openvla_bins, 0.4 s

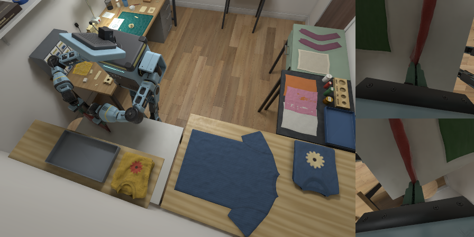R -795 -53 1486, 6 56 82, -51 73 -46, 3. L -586 42 1421, -4 51 86, 50 -73 46, 2. Base. Camera 1382, -7 -45 -89

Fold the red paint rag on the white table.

163 132 102 104 127 173 11 142 158 90 102 125 170 3 128 128 128
